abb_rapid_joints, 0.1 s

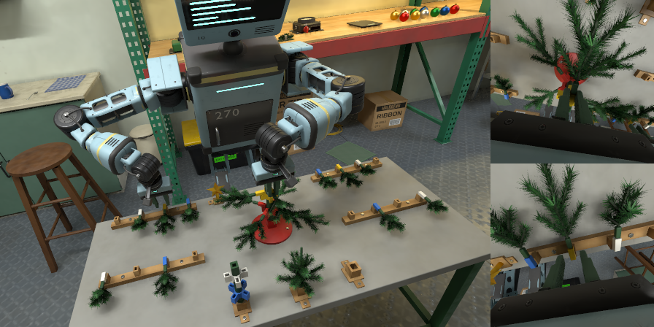R joints 75 83 -83 133 76 -79 51, 248 -363 80, -26 0 -97, 0 -100 0, 30. L joints 115 9 -95 79 103 -91 70, 481 3 215, -22 2 -98, 1 -100 -2, 11. Torso joints 425. Base. Camera 1113 -186 769, -82 15 -56, 24 97 -9
T_ROB_R: MoveAbsJ [75.2,83.2,-83.2,133.2,75.8,-79.1,51.1], vmax, fine, tool0;
T_ROB_R: g_MoveTo 29.8;
T_ROB_L: MoveAbsJ [115.4,9.2,-94.7,79.0,102.9,-91.2,69.9], vmax, fine, tool0;
T_ROB_L: g_MoveTo 10.8;
Set_torso [425.1];
Set_base [0.0,0.0,0.0];

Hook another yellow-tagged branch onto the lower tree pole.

T_ROB_R: MoveAbsJ [74.9,83.0,-83.3,132.9,75.5,-78.8,51.1], vmax, fine, tool0;
T_ROB_L: MoveAbsJ [115.2,9.6,-94.7,80.1,102.7,-91.0,70.6], vmax, fine, tool0;
T_ROB_L: g_MoveTo 0.0;
Set_base [0.1,0.0,0.0];
